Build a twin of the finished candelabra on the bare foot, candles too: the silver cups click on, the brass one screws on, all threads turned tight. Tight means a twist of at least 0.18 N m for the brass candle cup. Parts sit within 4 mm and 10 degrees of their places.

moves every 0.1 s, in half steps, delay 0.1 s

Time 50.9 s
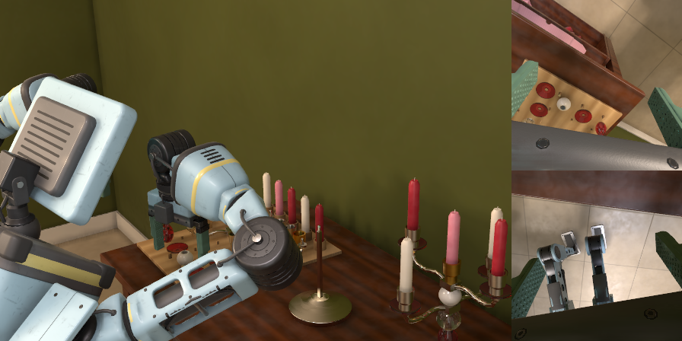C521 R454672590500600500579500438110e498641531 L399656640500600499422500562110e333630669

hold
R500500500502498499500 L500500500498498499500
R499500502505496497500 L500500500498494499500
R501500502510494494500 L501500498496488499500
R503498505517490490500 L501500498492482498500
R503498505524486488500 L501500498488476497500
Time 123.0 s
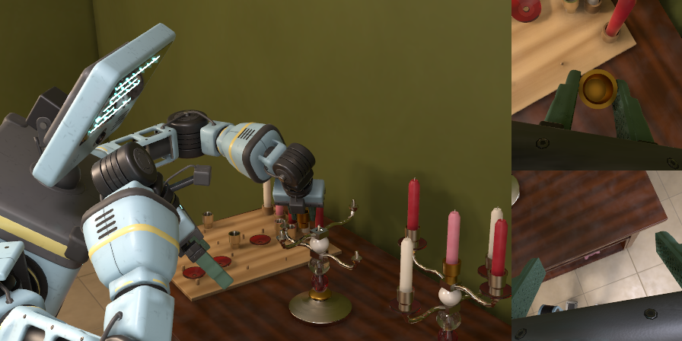C521 R477640521553582521536500407110e457638445 L518688665511583555598500480032e452639685

L507436415500496500500e532424438
L506436412500496500500e528420429
L505438414e522418423
L507438415498496499500e518430422
L506438412498496499500e518448422
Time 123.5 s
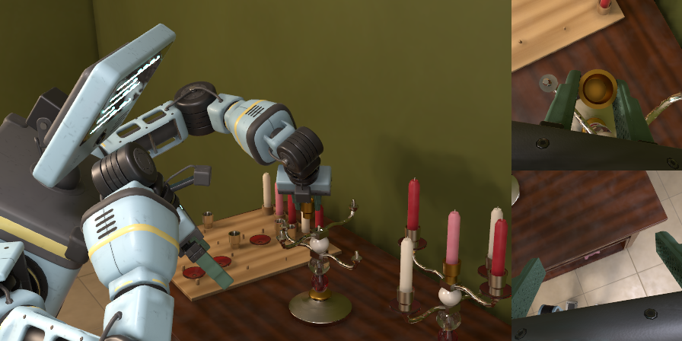C521 R477640520553582521536500407110e457638445 L519671642509582556599500484032e461618666

L506448412500496500500e515456417
L507478417500496500500e516474421
L507510425
L503528451500498500500
L503526476
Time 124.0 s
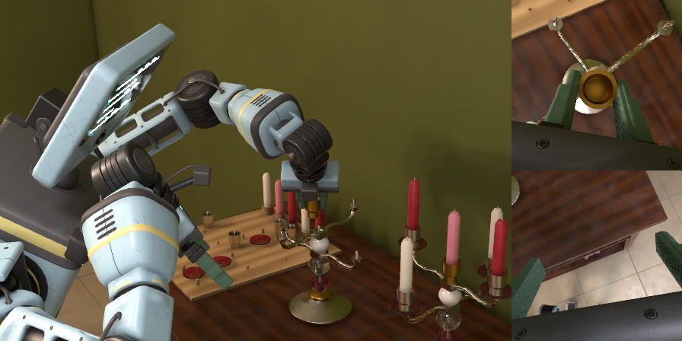C521 R477640520553582521536500407110e457638445 L521662619507583556599500487032e465609645

L500514492
hold
hold
hold
L504502509
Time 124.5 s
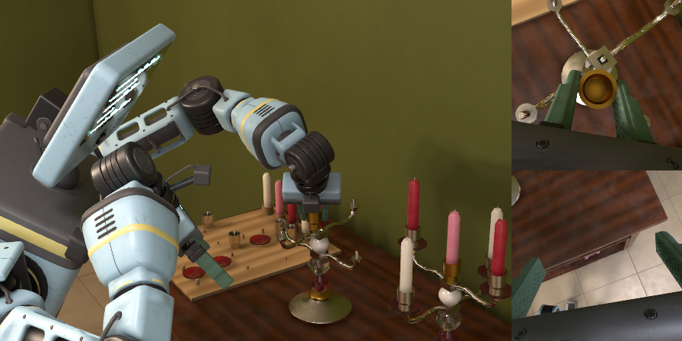C521 R477640520553582521536500407110e457638445 L521665615507583556599500488032e467611643

L507502521
L510502538
L512502547
L510508538
L506516523
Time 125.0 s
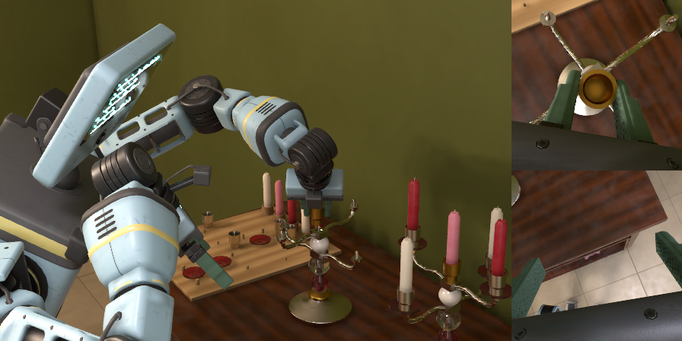C521 R477640520553582521536500407110e457638445 L523666622506583556599500488032e466612648

L502518509
L501516502
L500512500
L500510500
hold
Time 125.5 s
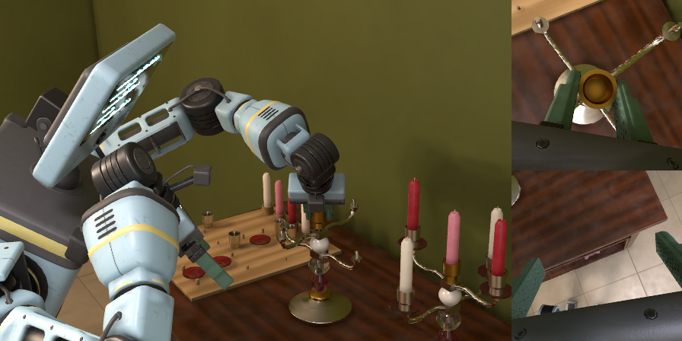C521 R477640520553582521536500407110e457638445 L524670626507583556599500488032e466614650

L500502500
L499500498
hold
hold
L499504498
L499508498
L500500500
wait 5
L501500498500516500500
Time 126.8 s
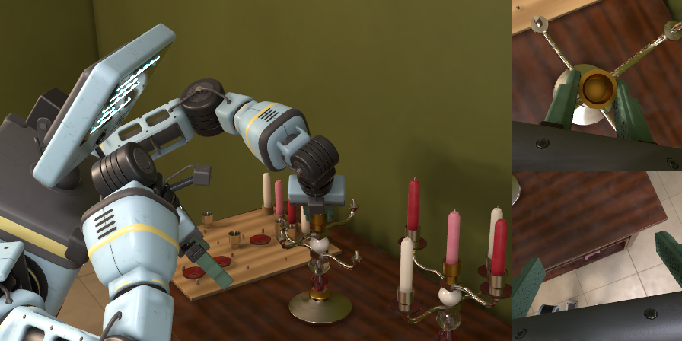C521 R477640520553582521536500407110e457638445 L524671626507583556599500488032e467614650

L501500496500530500500
L501500498498536499500
L501500498498538499500
L501500498500536500500
L501500498500534500500
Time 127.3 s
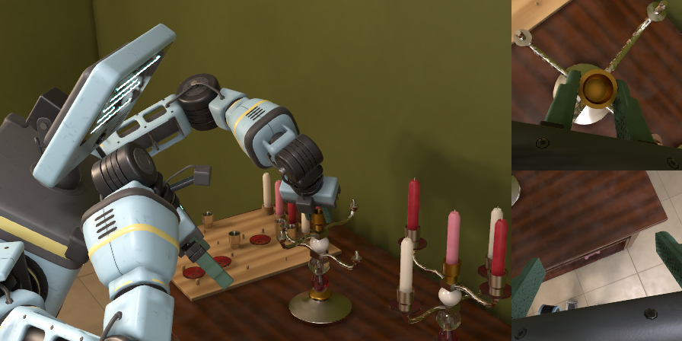C521 R477640520553582521536500407110e457638445 L524671626522583551592500460032e464613656

L501500498500524500500
L501500498500512500512
L501500498500506500500
hold
hold
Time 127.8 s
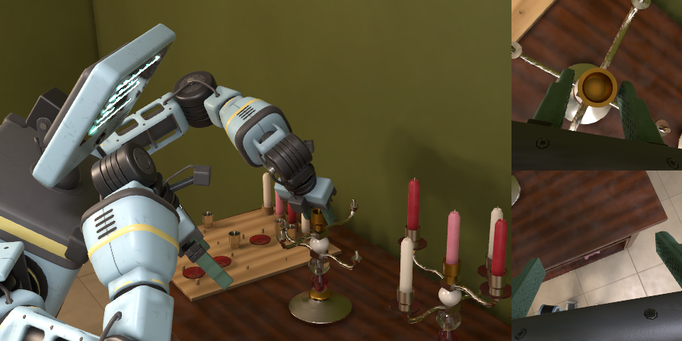C521 R477640520553582521536500407110e457638445 L524671625530583547584500446044e462613660

hold
L500500500497498503500
L498500499492500506500
L498502499483500510500
L500504500475500514500
L500504500472500517500
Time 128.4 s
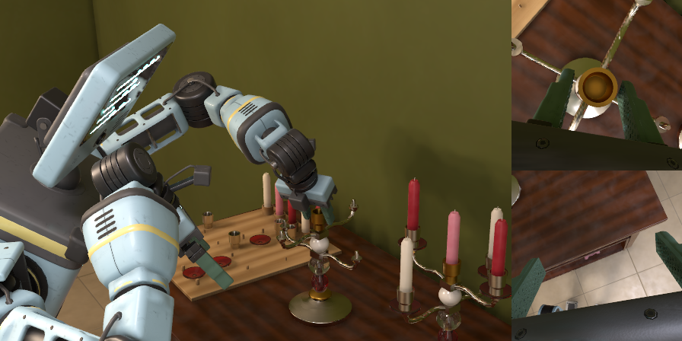C521 R477640520553582521536500407110e457638445 L524671625526587542585500447044e461614662

L499504498470500519500
L497502497467500520500
L499502498467500520500
L499500498470500519500
L499500498475500516500
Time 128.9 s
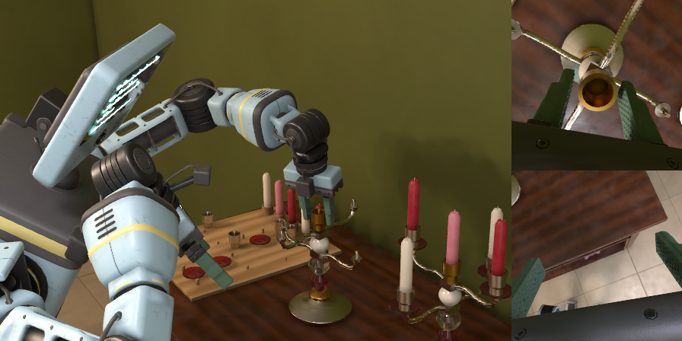C521 R477640520553582521536500407110e457638445 L524672624510598515585500447044e460619667

L499500498482500512500
L498500499490500507500
L500500500495500503500
hold
hold
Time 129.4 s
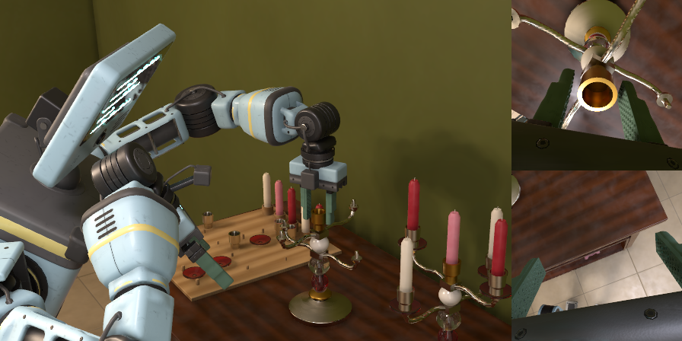C521 R477640520553582521536500407110e457638445 L524671624500600500585500447044e461622669

hold
L501500498500500500478
hold
hold
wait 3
L500500500500544500500e500498500
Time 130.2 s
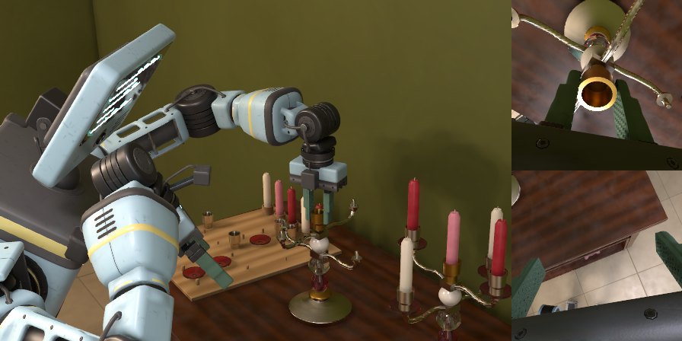C521 R477640520553582521536500407110e457638445 L524672624500600500585500447032e461622669

L500500500500590500500
L500500500499606502500
L500500500499606502500
L500500500499606502500
L500500500500606500500e499504502
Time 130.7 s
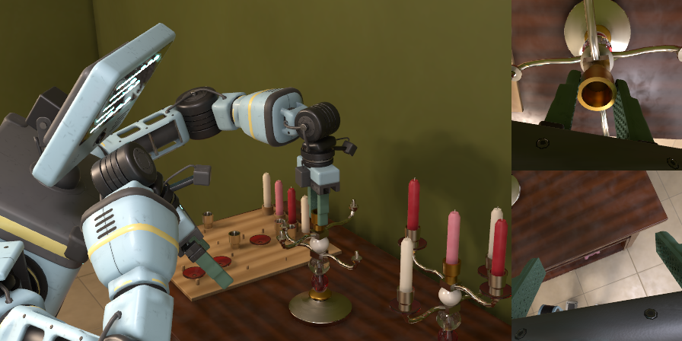C521 R477640521553582521536500407110e457637445 L524672624500600500527500404032e461624669

L500500500500606500500
L500500500500608500500
L500500500499608502500
L500500500499606502500
L500500500500606500500
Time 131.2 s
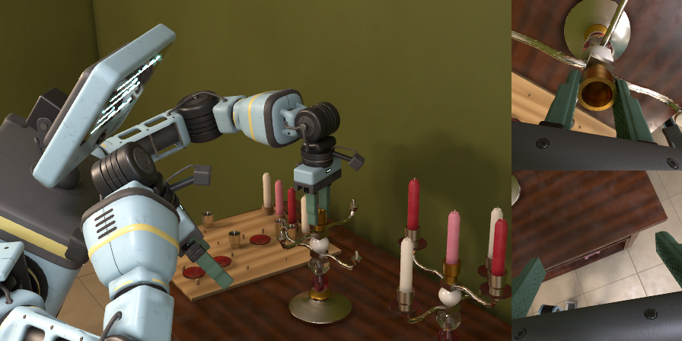C521 R477640520553582521536500407110e457638445 L524672624500600500433500426032e461626670

L500500500500606500500e499502502
L500500500499608502500
L501500498499606502500
L501500498499606502500
L501500498499608502500
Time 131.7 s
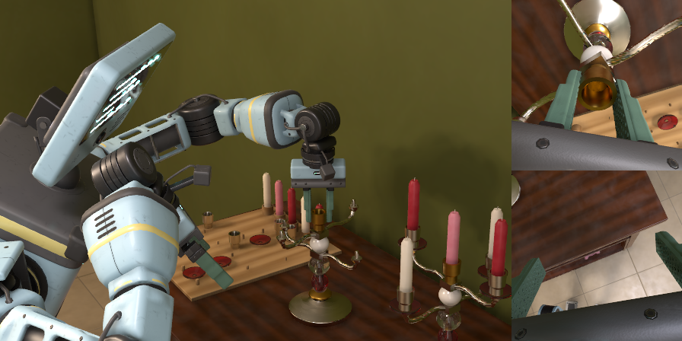C521 R477640520553582521536500407110e457637445 L524672625500600500401500517032e462628670

L501500498501608502500
L501500498501606502500e504500495
L501500498501606502500
L501500498501606502500
L501500498501606502500
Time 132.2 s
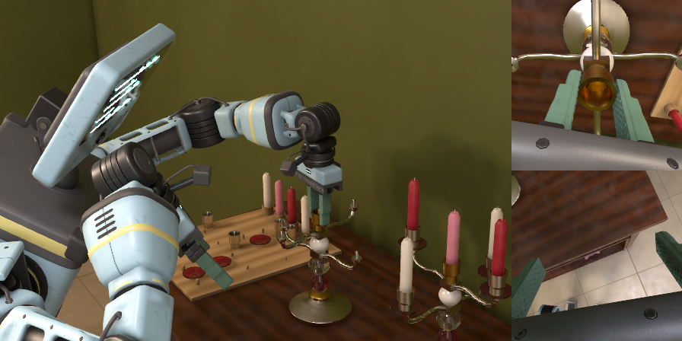C521 R477640520553582521536500407110e457638445 L524672624501600500463500593032e462629670

L501500498501598502500
L501500498500562500500
L501500498500522500500
hold
hold
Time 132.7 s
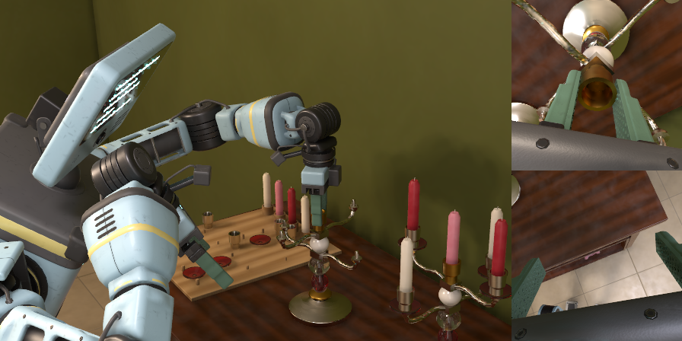C521 R477640521553582521536500407110e457638445 L524672624500600500529500596032e463631670

L501500498500498500510
L500500500500498500509
hold
hold
L500500500500492500500
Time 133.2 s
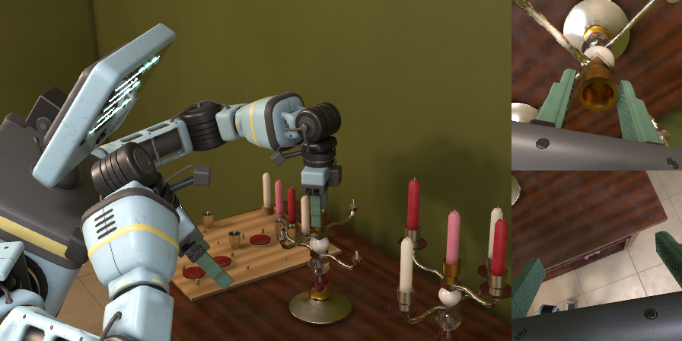C521 R477640520553582521536500407110e457638445 L524672624500600500529500596041e463631670

L500500500500454500500e498490499
L500500500500412500500
L500500500501394498500
L499502502501390498500
L499500502500392500500
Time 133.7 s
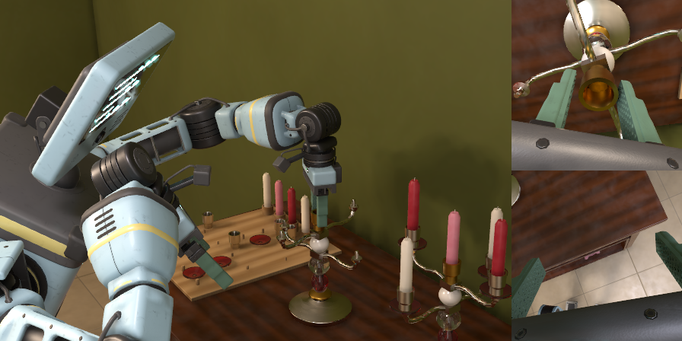C521 R477640520553582521536500407110e457637445 L524672624500600500474500597041e462630670

L498500499500392500500e496490501
L498500499500390500500
L500498500500390500500
L500500500501390498500
L500502500501390498500
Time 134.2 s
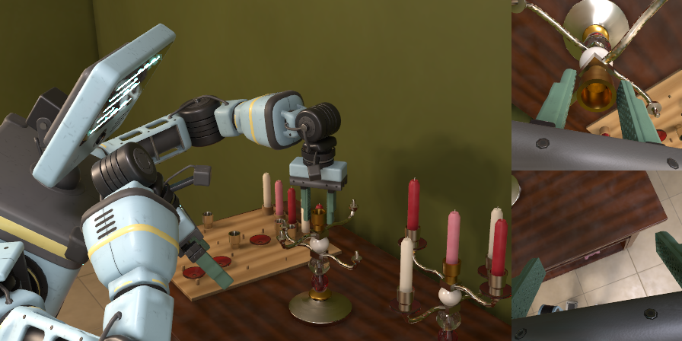C521 R477640520553582521536500407110e457638445 L524672624500600500404500528041e462628669

L500500500500390500500e499488498
L500498500500390500500
L500498500501392498500
L500500500501390498500
L500500500500390500500
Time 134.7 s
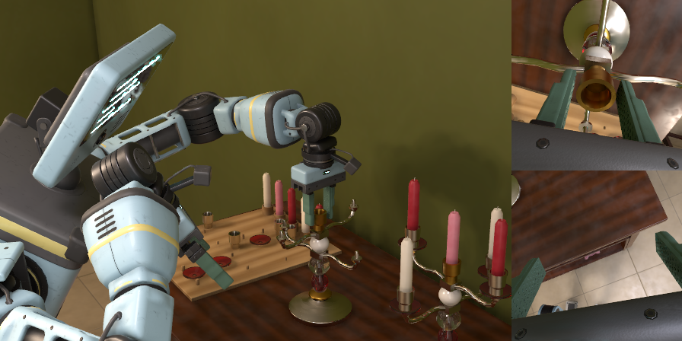C521 R477640520553582521536500407110e457638445 L524672624500600500427500431041e462626669

L500500500500390500500e496488499
L500500500501390498500
L500500500501390498500
L500500500500392500500
L500500500500392500500
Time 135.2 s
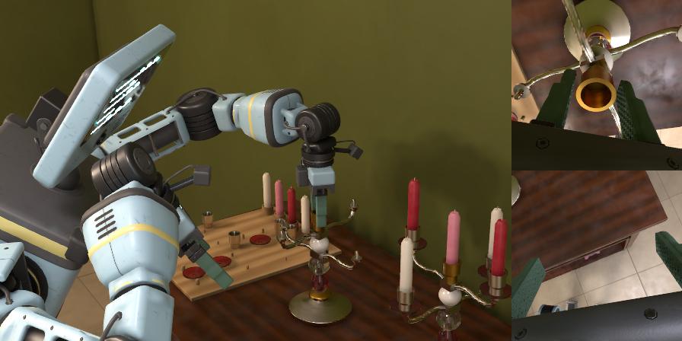C521 R477640520553582521536500407110e457638445 L524672624500600500523500403041e461624669

L500500500501390498500e497482497
L500500500501390498500
L500500500500390500500
L500502500500392500500
L500500500500392500500
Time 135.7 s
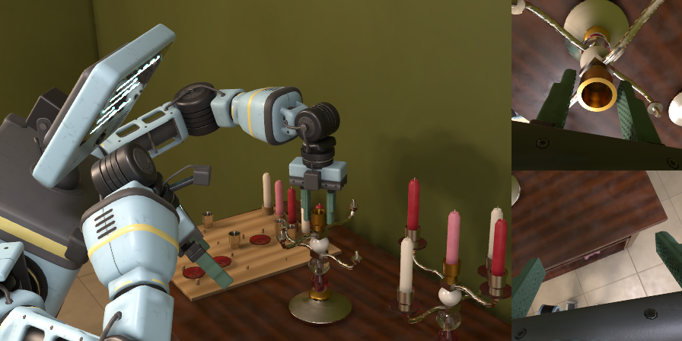C521 R477640520553582521536500407110e457638445 L524672624500600500596500471041e460621669

L500498500500398500500
L500498500500436500500
hold
L500502500500498500500
L500502500500500500481
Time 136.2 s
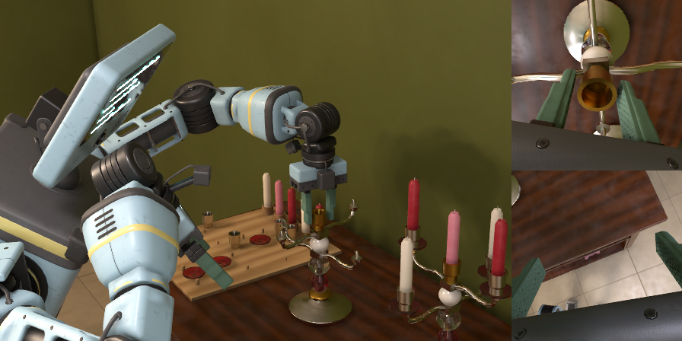C521 R477640520553582521536500407110e457638445 L524672624500600500592500539041e460619668

L500500500
hold
hold
L500500500500508500500
L500500500500546500500e500498500
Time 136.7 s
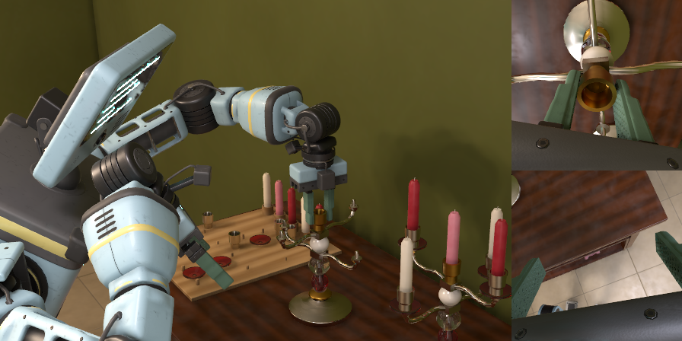C521 R477640520553582521536500407110e457638445 L524672624500600500592500539033e460619668

L500500500500586500500
L500500500500604500500
L500500500500606500500
L500500500500608500500
L500500500499608502500
